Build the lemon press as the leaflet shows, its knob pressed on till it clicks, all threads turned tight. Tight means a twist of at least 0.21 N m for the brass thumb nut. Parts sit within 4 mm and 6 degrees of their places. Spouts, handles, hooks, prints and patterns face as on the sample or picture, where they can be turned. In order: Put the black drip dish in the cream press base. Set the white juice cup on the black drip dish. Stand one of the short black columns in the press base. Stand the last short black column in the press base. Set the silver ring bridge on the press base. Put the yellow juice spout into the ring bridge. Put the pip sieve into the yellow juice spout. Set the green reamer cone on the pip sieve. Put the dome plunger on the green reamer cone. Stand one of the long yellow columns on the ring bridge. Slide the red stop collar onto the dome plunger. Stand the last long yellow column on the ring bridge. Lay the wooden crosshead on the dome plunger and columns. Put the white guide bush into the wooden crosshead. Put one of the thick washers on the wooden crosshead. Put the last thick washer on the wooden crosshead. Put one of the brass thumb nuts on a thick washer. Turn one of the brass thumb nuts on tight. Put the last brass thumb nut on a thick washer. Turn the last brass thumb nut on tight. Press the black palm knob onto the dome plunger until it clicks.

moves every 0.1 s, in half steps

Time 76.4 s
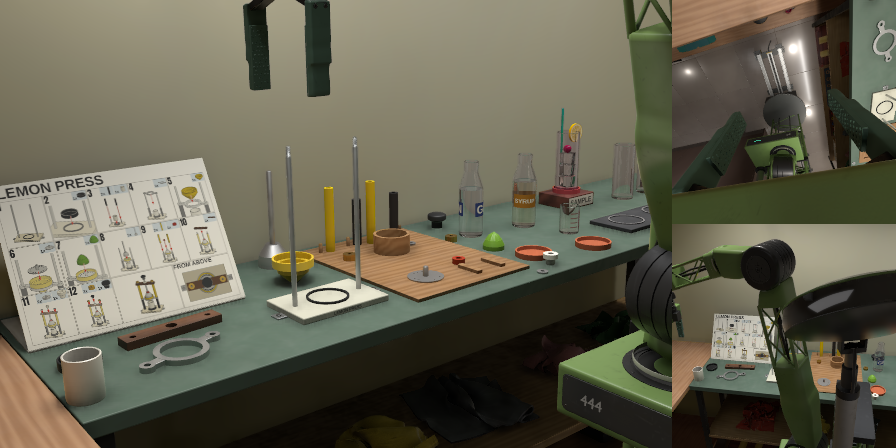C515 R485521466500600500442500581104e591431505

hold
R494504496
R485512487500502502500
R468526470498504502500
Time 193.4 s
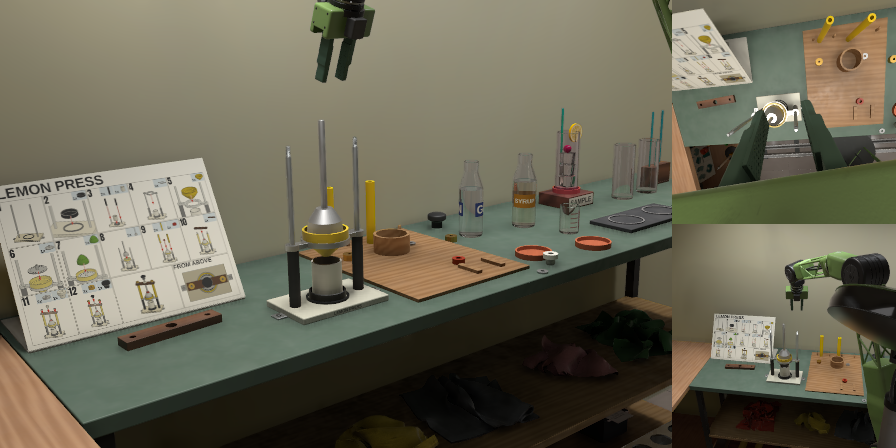C515 R496536635477594524573500568040e619450589

R522564588508512507500
R522568586508510507500
R524568586508510505500
R522566586508512505500
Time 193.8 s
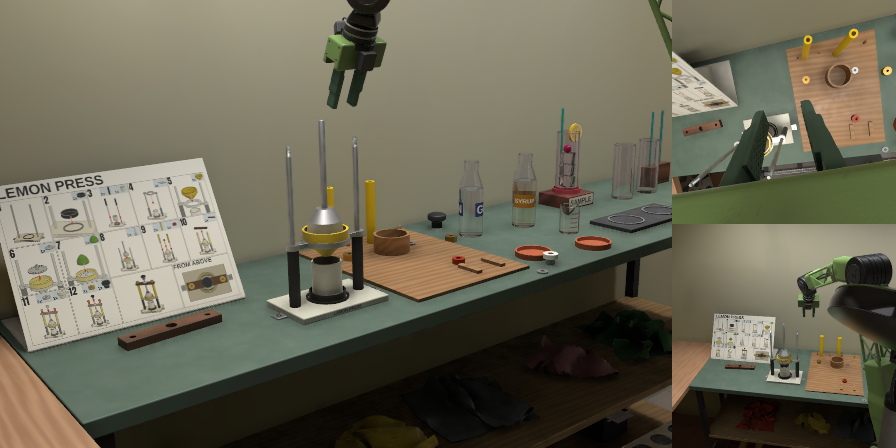C515 R500550654475592531578500562040e617452596

R522566586508512505500
R522566586510510507500
R522568586510510507500
R524566586508510505500
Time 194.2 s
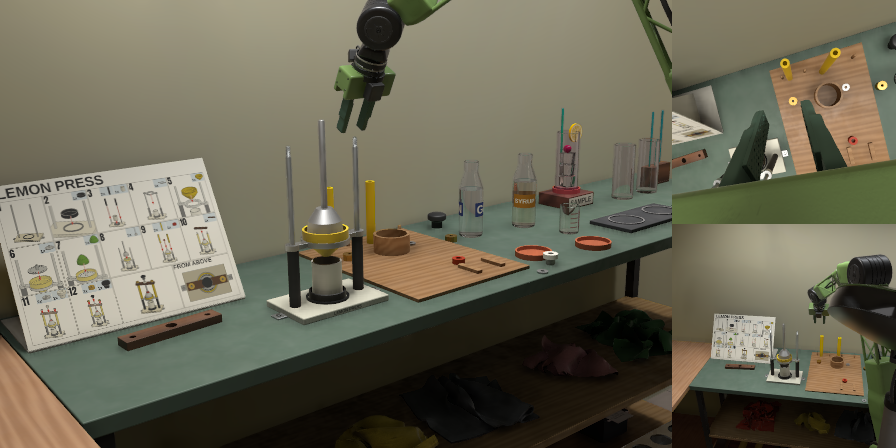C515 R505564672474589538583500556040e614454603

R524566586508512505500
R522566586508512505500
R524566586510510505500
R522566586510510505500
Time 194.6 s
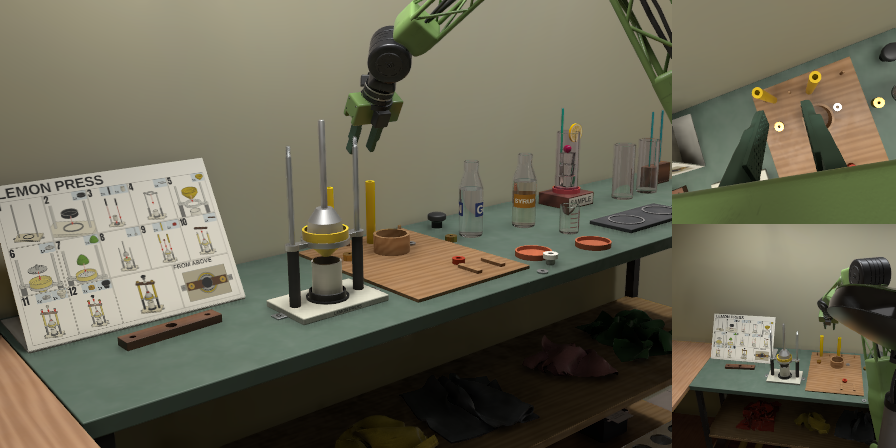C515 R510579691474585545587500549040e608459614

R523562582508510503500
R521558574508510503500
R516544555506508502500
R510526535504506502500
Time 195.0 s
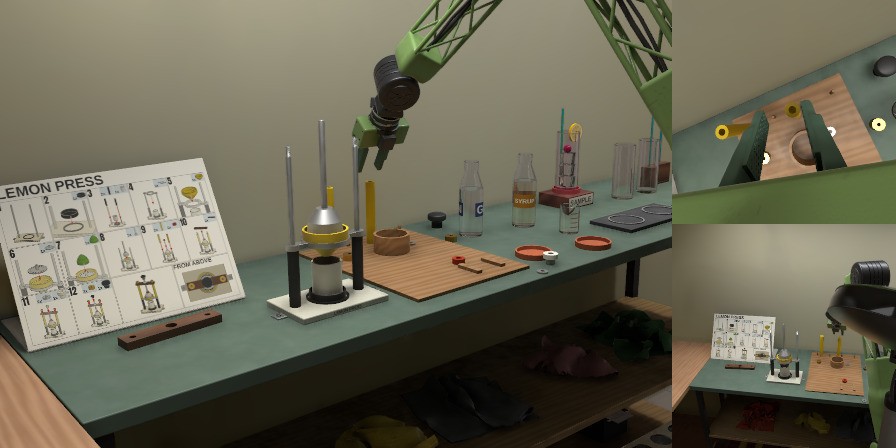C515 R514591706476583551590500543040e603465623

R505510516
hold
hold
hold
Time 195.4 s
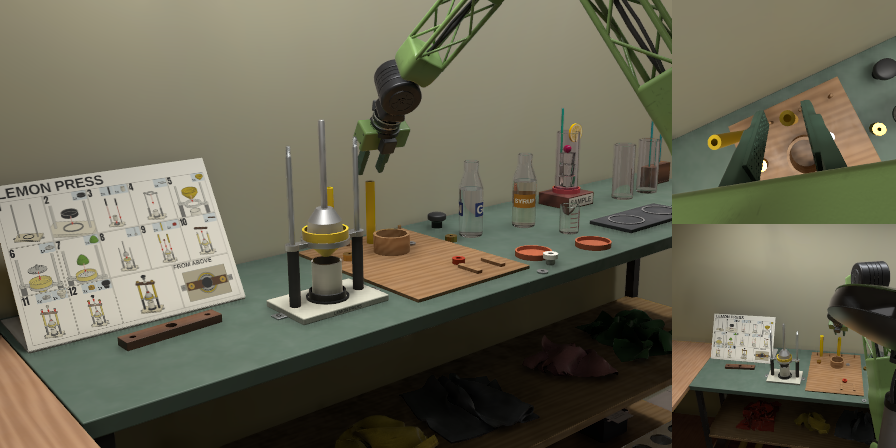C515 R515592708476582552591500542040e602465625

R500510500
R500522500
R500542500
R500556498
